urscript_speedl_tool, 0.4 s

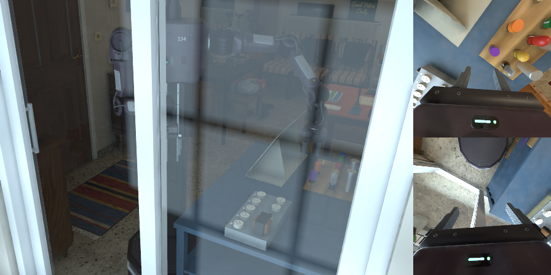R -149 718 1469, 0 100 0, 99 0 11, 110. L 502 775 1612, 0 100 0, 99 0 11, 52. Base. Camera 961, 1 40 91, 100 -3 0

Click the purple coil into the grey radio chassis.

speedl(in_tool([0.000, 0.000, 0.000, 0.00, 0.00, 0.00]), a=5) # right
rq_move(0) # right
speedl(in_tool([0.061, 0.082, 0.018, 0.00, 0.00, 0.00]), a=5) # left
rq_move(134) # left
set_base([0.000, 0.000, 0.000])
